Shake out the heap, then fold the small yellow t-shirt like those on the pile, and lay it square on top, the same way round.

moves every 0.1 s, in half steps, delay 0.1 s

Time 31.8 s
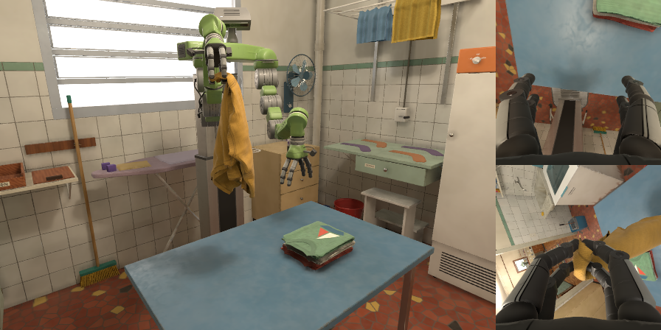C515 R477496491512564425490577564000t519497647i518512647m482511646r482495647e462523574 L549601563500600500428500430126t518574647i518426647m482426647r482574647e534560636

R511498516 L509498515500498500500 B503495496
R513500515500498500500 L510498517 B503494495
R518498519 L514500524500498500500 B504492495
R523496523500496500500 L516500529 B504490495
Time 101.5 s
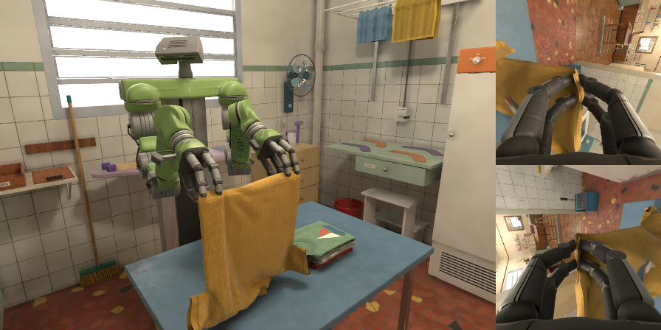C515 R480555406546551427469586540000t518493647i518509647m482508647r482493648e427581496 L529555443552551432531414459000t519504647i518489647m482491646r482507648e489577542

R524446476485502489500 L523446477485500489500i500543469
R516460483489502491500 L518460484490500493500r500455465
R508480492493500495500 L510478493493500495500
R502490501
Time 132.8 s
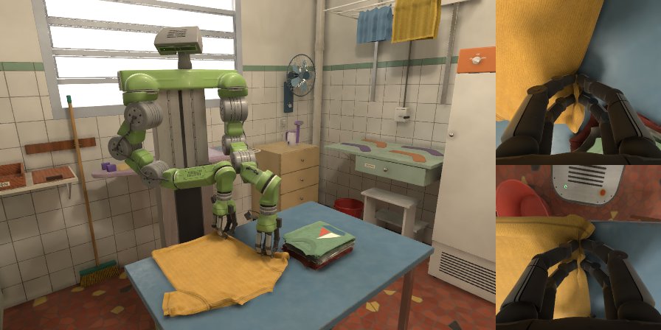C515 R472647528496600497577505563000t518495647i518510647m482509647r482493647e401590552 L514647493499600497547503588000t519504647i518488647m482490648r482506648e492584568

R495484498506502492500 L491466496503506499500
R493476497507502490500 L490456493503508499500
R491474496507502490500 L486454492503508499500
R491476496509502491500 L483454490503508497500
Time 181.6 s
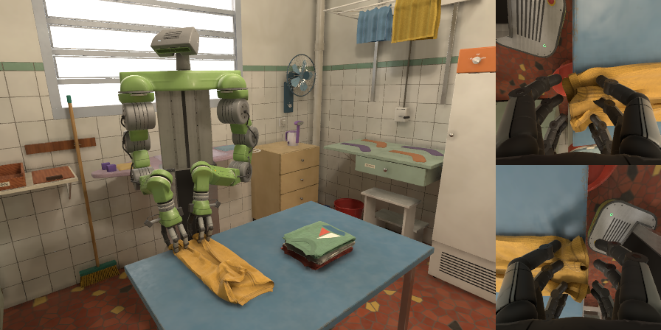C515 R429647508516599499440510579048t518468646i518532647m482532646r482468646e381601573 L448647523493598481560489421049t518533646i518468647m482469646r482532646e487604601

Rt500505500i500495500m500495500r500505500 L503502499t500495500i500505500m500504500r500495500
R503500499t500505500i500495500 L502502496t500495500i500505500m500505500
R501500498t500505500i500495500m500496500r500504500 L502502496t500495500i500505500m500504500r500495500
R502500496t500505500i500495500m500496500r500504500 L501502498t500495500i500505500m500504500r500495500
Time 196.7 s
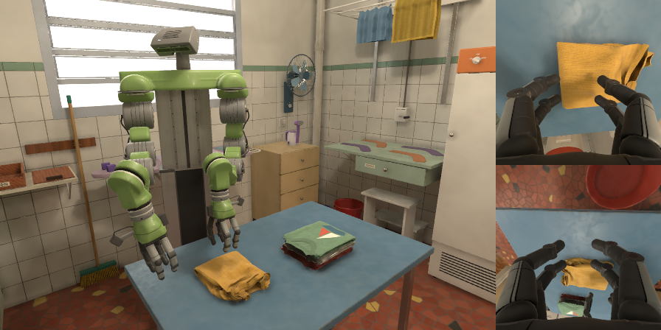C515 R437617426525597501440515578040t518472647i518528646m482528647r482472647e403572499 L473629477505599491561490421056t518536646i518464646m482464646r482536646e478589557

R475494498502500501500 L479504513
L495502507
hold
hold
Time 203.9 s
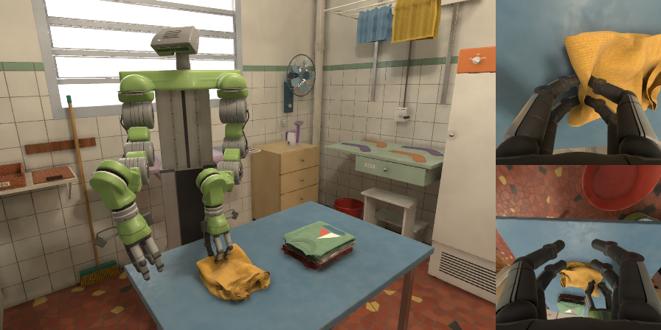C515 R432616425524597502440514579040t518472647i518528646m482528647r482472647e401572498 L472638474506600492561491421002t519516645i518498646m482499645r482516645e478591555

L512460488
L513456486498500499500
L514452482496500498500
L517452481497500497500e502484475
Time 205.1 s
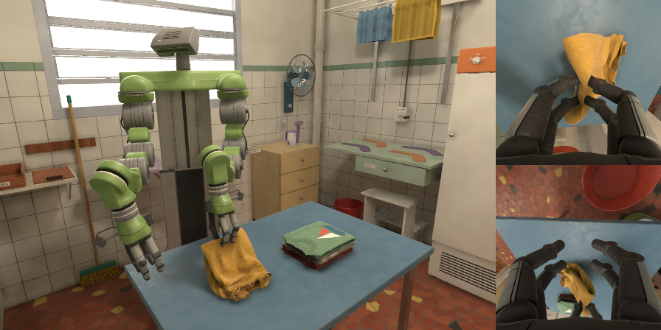C515 R432616425524597502440514579040t518472647i518528646m482528647r482472647e401572498 L478620466509599489560486421002t519516645i518498646m482499645r482516645e478583547

hold
hold
L503498503
hold
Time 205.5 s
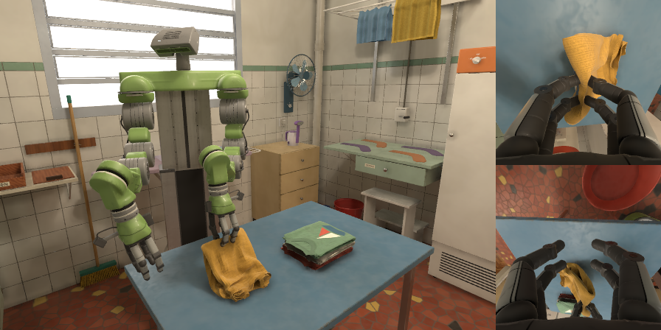C515 R432616425524597502440514579040t518472647i518528646m482528647r482472647e401572498 L478620467509599489560486421002t519516645i518498646m482499645r482516645e479583547

hold
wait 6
L507484494
L514468484
L519454476498500499500
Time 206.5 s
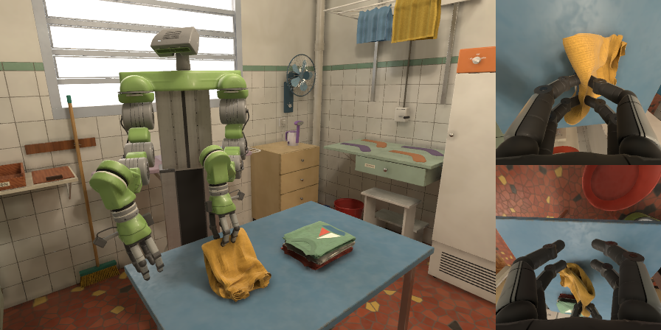C515 R432616425524597502440514579040t518472647i518528646m482528647r482472647e401572498 L479618465509599489560486421002t519516645i518498646m482499645r482516645e479581545

L523446473
L526440472498500499500
L528438475498498499500
L530436481496490500500
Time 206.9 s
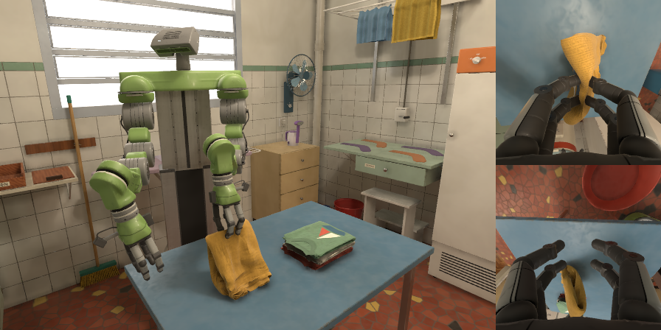C515 R432616425524597502440514579040t518472647i518528646m482528647r482472647e401572498 L485606459509599488560485422002t519516645i518498646m482499645r482516645e481573538

L533434484496482500500
L540432489495476502500
L543434493495474502500
L542446499495472502500
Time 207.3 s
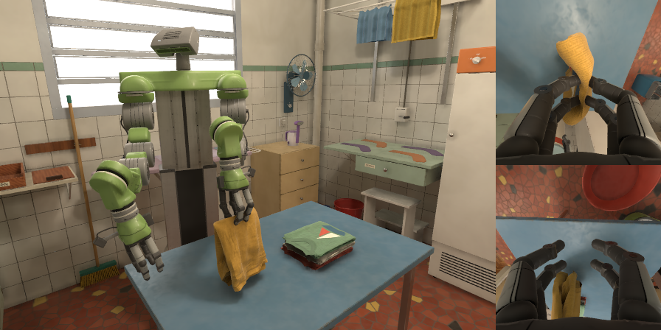C515 R432616425524597502440514579040t518472647i518528646m482528647r482472647e401572498 L492594456510599487570484430002t518516645i518498646m482499645r482516645e484563535

L538460504497474503500
L535474509498474504500
L533480510499474506500
L531486514499474506500
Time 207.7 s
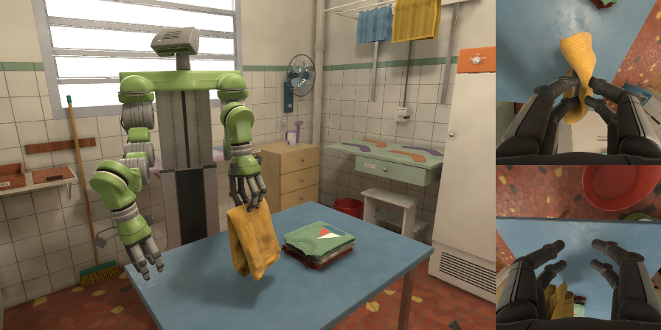C515 R432616425524597502440514579040t518472647i518528646m482528647r482472647e401572498 L500586456509599487584485447002t518516645i518498646m482499645r482516645e488557535

L530488516499474506500
Re502500496 L530490516499474506500e517472512
L530490516499474506500
L529490517499474506500
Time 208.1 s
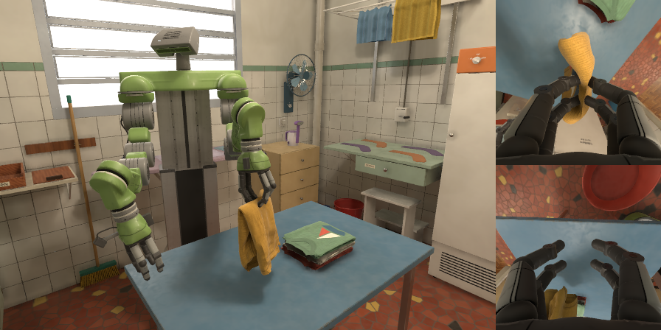C515 R432616425524597502440514579040t518472647i518528646m482528647r482472647e401572498 L506584459507599488593489464002t518516645i518498646m482499645r482516645e491552537

L529492519499474508500
L529492519497474507500
L529494519499474506500
L530494522499474506500
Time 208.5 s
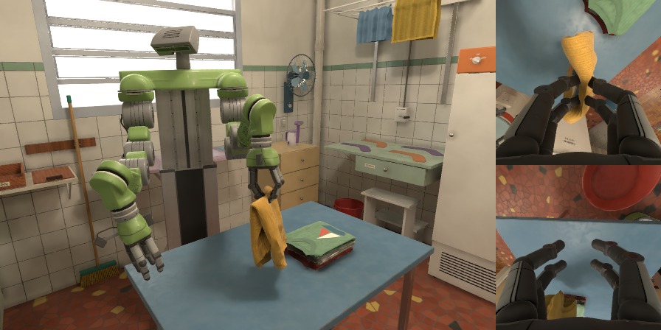C515 R432616425524597502440514579040t518472647i518528646m482528647r482472647e401572498 L511583462504599488598493479002t518516645i518498646m482499645r482516645e494551540

L528494521499474506500
L528496521499474506500e515502505
L527498518501474507500e517506501
L529500519501474507500e517504501
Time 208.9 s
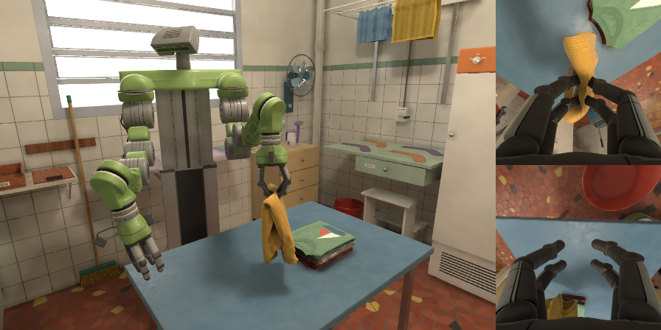C515 R432616425524597502440514579040t518472647i518528646m482528647r482472647e401573498 L517583465502599488600498498002t518516645i518498646m482499645r482516645e497551542

L527498518503474508500e517498501
L526498520503474508500
L526498520503474508500
R498498504 L526498520501474507500e515498505
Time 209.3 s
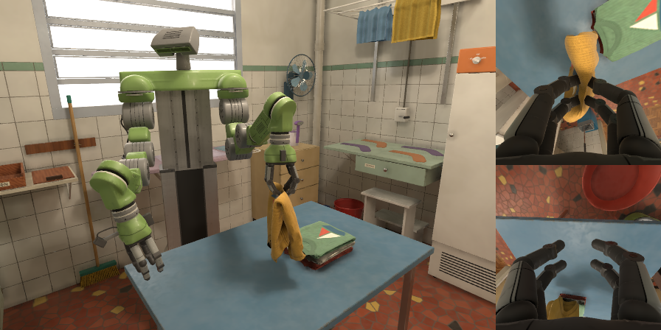C515 R432616425524597502440514579040t518472647i518528646m482528647r482472647e401572498 L523583469498599490599503516002t518516645i518498646m482499645r482516645e500549543

Re500494496 L526498520501474507500e517504501
L525498522503476508500e518504499
L525498522503476508500
L525500522503474508500
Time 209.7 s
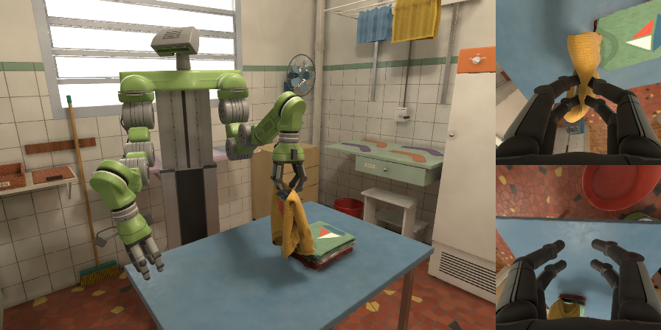C515 R432616425525597502440514579040t518472647i518528646m482528647r482472647e401572498 L528583473494599491594508533002t518516645i518498646m482499645r482516644e503550545

L526498520503474508500
L525498522504474506500e515498505
L523498521504476506500e516502503
L518498519502480505500
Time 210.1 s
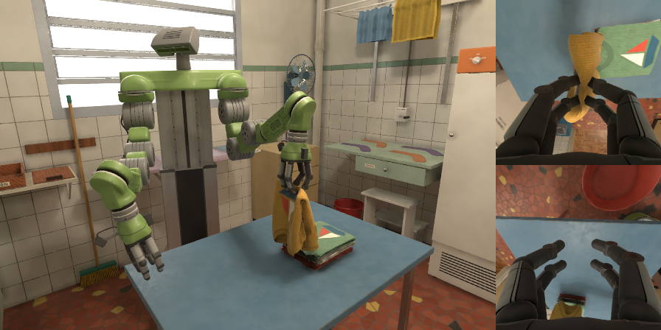C515 R432616425524597502440514579040t518472647i518528646m482528647r482472647e401572498 L534583477491599492585512551002t518516645i518498646m482499645r482516644e506549546

L514496513500484504500
L507498510
hold
hold
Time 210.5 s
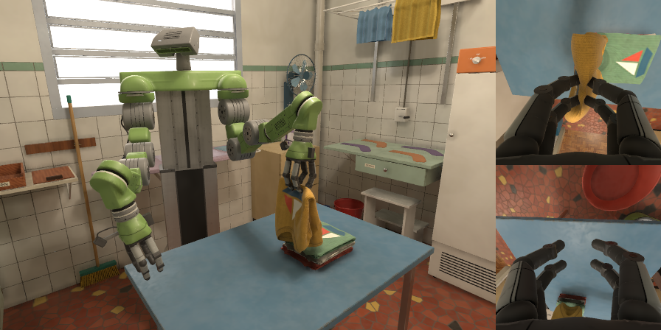C515 R432616425524597502440514579040t518472647i518528646m482528647r482472647e401572498 L536583479489599491580514558002t518516645i518498646m482499645r482515644e507548547

hold
hold
hold
hold
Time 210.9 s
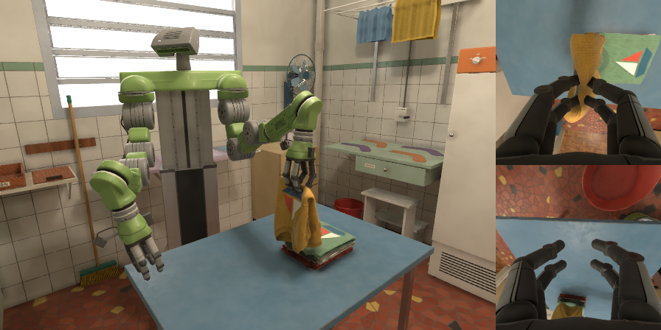C515 R432616425524597502440514579040t518472647i518528646m482528647r482472647e401572498 L536583479489599492580514558002t518516645i518498646m482499645r482515644e507548547

L497498503
hold
hold
hold
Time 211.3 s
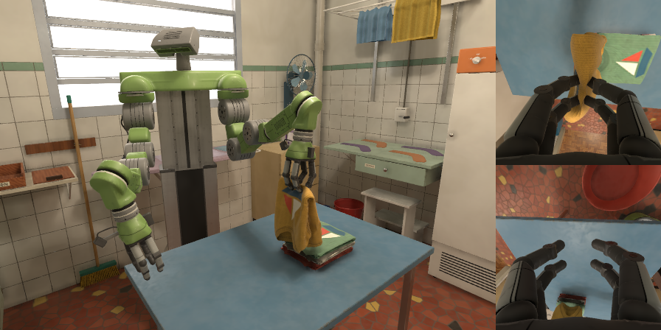C515 R432616425524597502440514579040t518472647i518528646m482528647r482472647e401572498 L536583479489599491580514558002t518516645i518498646m482499645r482515644e507548547

hold
hold
L499498502
hold
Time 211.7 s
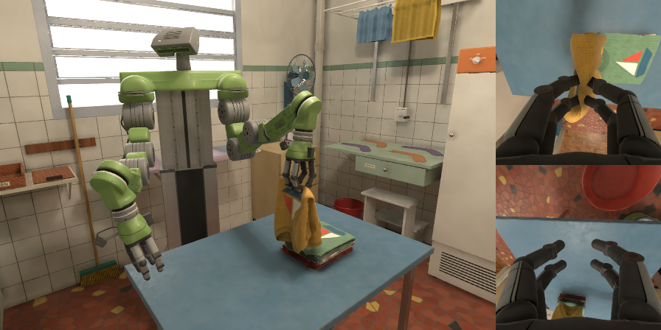C515 R432616425524597502440514579040t518472647i518528646m482528647r482472647e401572498 L536583479489599491580514558002t518516645i518498646m482499645r482515644e507548547

hold
hold
hold
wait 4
L489502495
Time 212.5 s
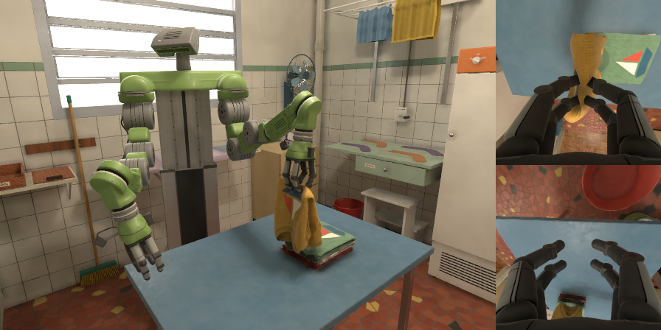C515 R432616425524597502440514579040t518472647i518528646m482528647r482472647e401572498 L536583479489599491580514558002t518516645i518498646m482499645r482515644e507548547

L479506488
L472512483
L471516481
L475520482
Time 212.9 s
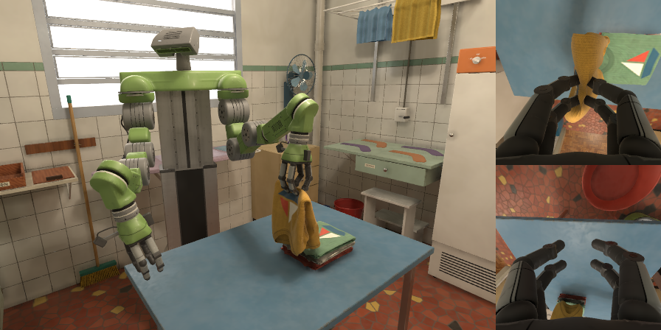C515 R432616425524597502440514579040t518472647i518528646m482528647r482472647e401572498 L531585475489599492580514558002t518516645i518498646m482499645r482515644e505550545

L478522486
L487530494499498502500
Re502496496 L492534499497500503500e502538496
L497536503496500505500
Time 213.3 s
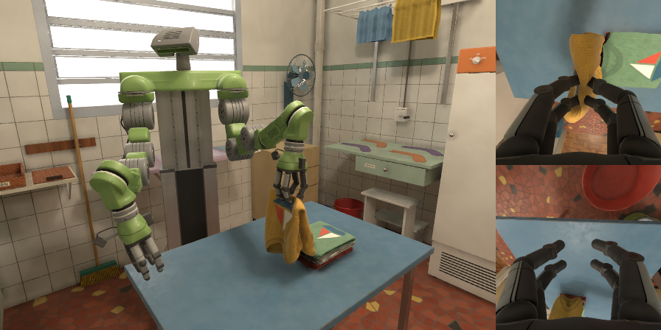C515 R432616425524597502440514579040t518472647i518528646m482528647r482472647e401572498 L528591473488599491580515558002t518516645i518498646m482499645r482515644e504555545

L498532504496500505500
L504520506496498505500e506510507
L510510511496500505500
L522504519495500507500
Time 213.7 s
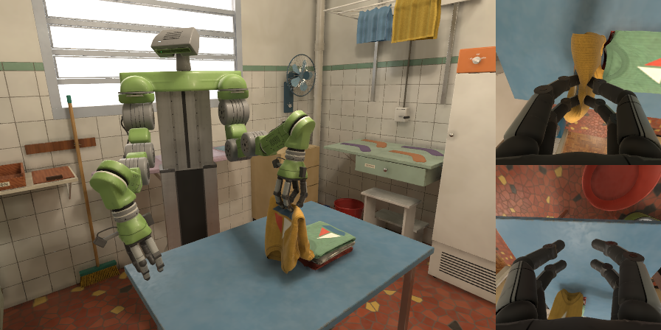C515 R432616425524597502440514579040t518472647i518528646m482528647r482472647e401571498 L529596473485598488580519558002t518516645i518498646m482499645r482515644e505559547

L530504526495500507500
L536500531496498505500t501472485
L538500532496500505500
L538500532498500505500
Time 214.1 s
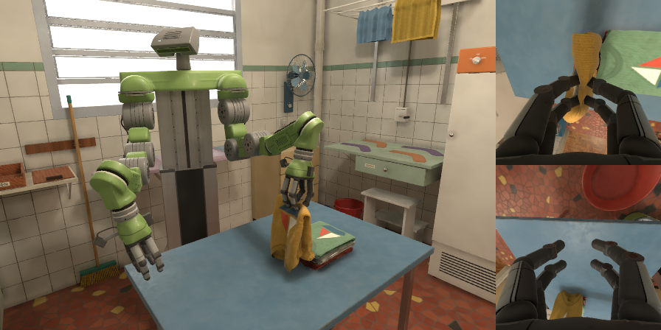C515 R432616425524597502440514579040t518472647i518528646m482528647r482472647e401572498 L536597479481597485579524557002t518516645i518498646m482499645r482515644e508560550

L535502531497500507500
L533504530495500507500
L530508526495500507500
L529510524495500507500
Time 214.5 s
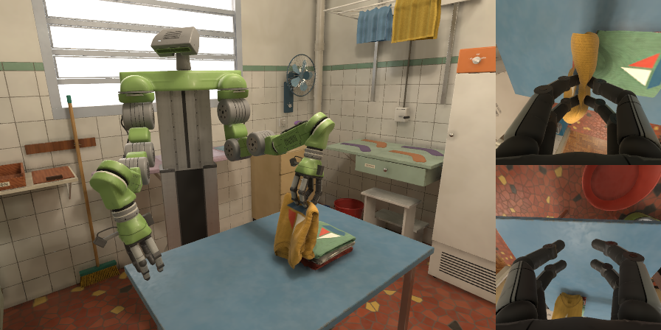C515 R432616425524597502440514579040t518472647i518528646m482528647r482472647e401572498 L543598484476595482578530556002t518516645i518498646m482499645r482515644e512561554

L527512523495498507500
L526514525496498505500
L526516525496500505500
L527518523495500507500
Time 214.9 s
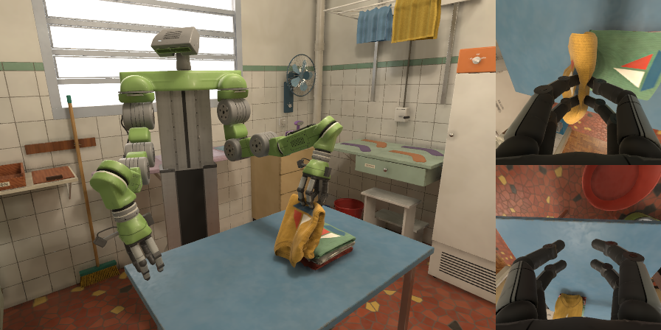C515 R432616425524597502440514579040t518472647i518528646m482528647r482472647e401572498 L549601489473594479576535555002t518516645i518498646m482499645r482515644e515563557

L527518523495500507500
L527520523495500507500
L525520522495500507500
L525520522495500507500
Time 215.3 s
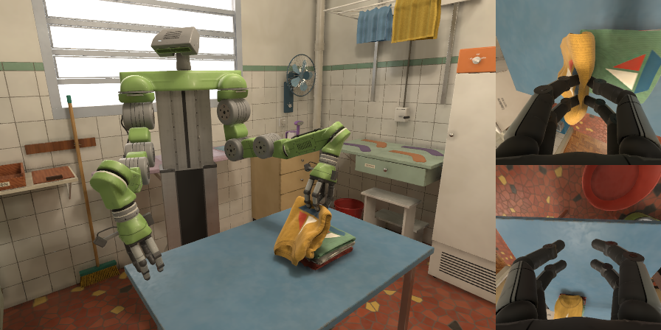C515 R432616425524597502440514579040t518472647i518528646m482528647r482472647e401572498 L555606493468591475574540553002t518516645i518498646m482499645r482515644e519565559

L525520522495500507500
L523520521495500507500
L523520521496498505500
L523520521496498505500
